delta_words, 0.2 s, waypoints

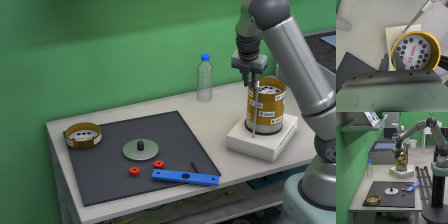R 270 818 1553, 13 97 22, 85 0 -52, 19. Camera 1761, -1 51 86, 100 2 0

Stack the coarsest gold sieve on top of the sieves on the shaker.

R right 1 up 5 near 1
